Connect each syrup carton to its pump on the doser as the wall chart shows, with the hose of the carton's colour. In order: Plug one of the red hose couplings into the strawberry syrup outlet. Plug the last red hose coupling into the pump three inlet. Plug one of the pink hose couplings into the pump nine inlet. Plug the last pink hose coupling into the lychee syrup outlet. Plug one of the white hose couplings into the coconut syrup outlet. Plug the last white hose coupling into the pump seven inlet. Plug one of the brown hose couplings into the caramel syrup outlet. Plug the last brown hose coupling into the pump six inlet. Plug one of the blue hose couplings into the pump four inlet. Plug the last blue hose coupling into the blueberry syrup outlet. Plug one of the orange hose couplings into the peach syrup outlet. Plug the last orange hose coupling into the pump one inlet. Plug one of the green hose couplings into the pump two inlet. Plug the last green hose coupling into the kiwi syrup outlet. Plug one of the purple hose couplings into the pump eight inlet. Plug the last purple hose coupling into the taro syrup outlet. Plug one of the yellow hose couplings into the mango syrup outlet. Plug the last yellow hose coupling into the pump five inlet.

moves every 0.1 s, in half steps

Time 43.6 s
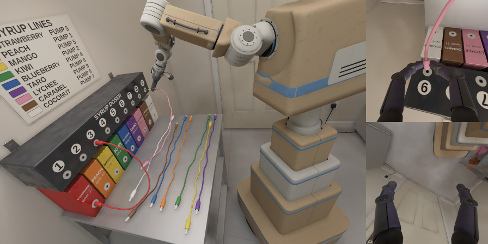C535 R675579489500600500403500475126t500426646i500574647e715484457 L436590480448579531476521405009t500512646i500487646e479504412

L498496499
hold
L501496498
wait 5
L501496498
L494496500499504496500
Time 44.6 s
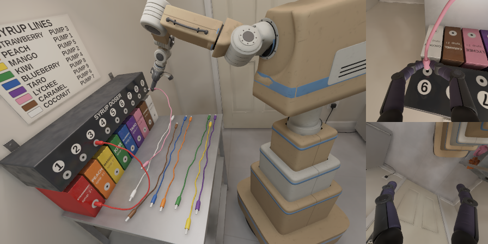C535 R675579489500600500403500475126t500426646i500574647e715484457 L436590480448579532475521406009t500512646i500487646e479504412

L485496501500506494500
L480496502500506494500
L482496502
L482496502
L482496504
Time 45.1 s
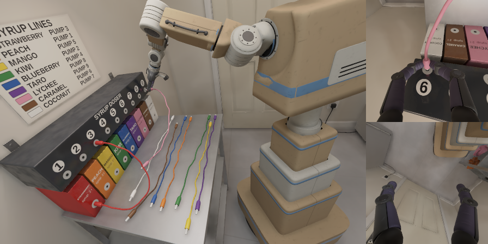C535 R675579489500600500403500475126t500426646i500574647e715484457 L431590481452581533473522406009t500512646i500487646e477506411

L484496503
L487496502
L487496502t500483491i500525487
L487498502t500479489i500530483
L489498502t500477487i500533480
